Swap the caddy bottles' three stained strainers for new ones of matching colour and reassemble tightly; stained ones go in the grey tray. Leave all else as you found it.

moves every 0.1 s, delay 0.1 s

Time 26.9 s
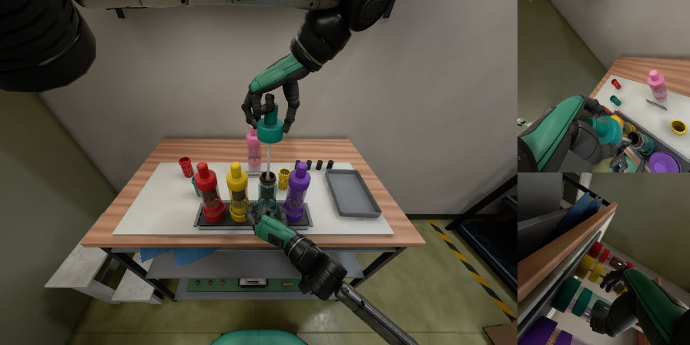C542 R505605320502519598400498502057t515511624i524584625m506584626r490543556l478541551e591599217 L506541333500600500591500459050t515486624i523422625m506420625r490457556l478458551e453495284 E500538

R499481498484507506500i500506500m500506500r500497504l501498505 L466465500e478470477
R499482502483507506500t500505501i500497500m500497500r500499507l501498506 L451484500t502456485m500525493e462475479
R498481503482506506500t500506500i500489500m500489500 L442495500e452484484
R498480504482506506500t500510500i500488500m500488500e479510524 L441499500e451489484
R499480504483507505500t500509500i499497500m500497499 L441501499e455491481
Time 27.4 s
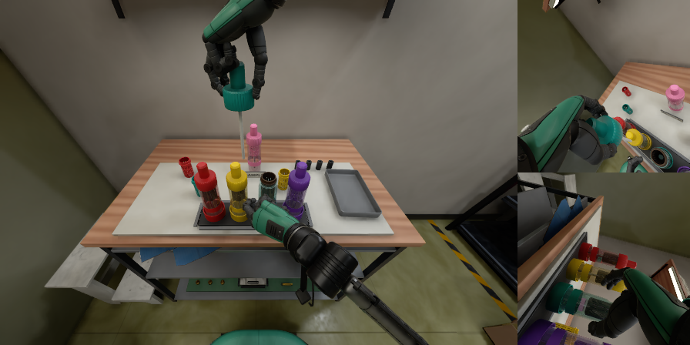C542 R505596317509546588402490516067t515507625i524588625m506588626r490540565l479539559e588601224 L487526333500600500591500459050t514486624i524422625m506420625r490457556l478458551e440482274 E500538

R500480505483507505500t499500500i500499500m500499500 L443500499e456495480
R500479506483507506500t500499500i500499500m500499500 L443500499e456501482
R501478508483507506500t501514498i500490499m500490498r500500499l500500499 L443500499e457505483
R500479508483507506500t500501500i500499500m500498500r500500501l501500500 L442500500500500500500e456511485
R500480508483506506500t500507500i500496500m500496500r500501500e476493541 L442499500
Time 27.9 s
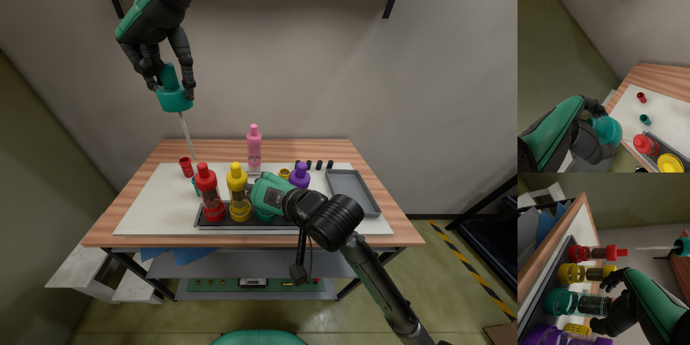C542 R505587319513572568406487531052t515513624i524580625m506580625r490540566l479539559e573605239 L457526333500600500591500459050t514486624i524422625m506419626r490457556l478458551e416481264 E500538

R500482508482506506500t499494500i500503500m500503501r500500501l500500501e488486545 L442500500
R501484509482507505500e497481545 L443500499
R501485511483507505500t500496500e502478541 L443499499
R500488512483507506500e505477536 L443500499e469522484
R500491514483507506500e503479530 L446500500e471526488
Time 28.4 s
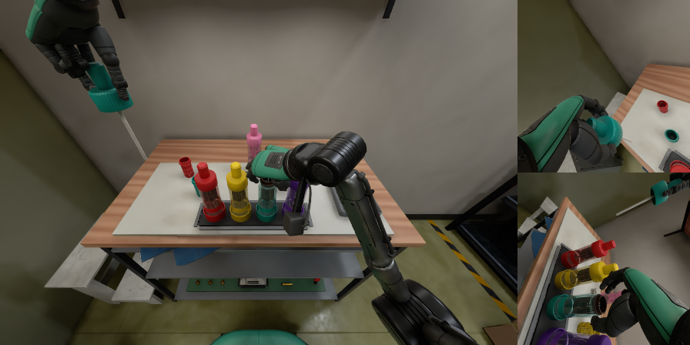C542 R505578323511591541412490546051t515514624i524580625m506580625r490540566l478539560e567598261 L426526333500600500591500459050t514486624i524422625m506419626r490457556l478458551e396489255 E500538

R500493515483507506500e500480525 L451500500e475526491
R500495516484506506500e501482521 L462500500
R500497516485506506500e503483518 L473500499
R501499515487505505500e505485514 L484500500
R501500512490504504500e502489510 L491499500500500500500
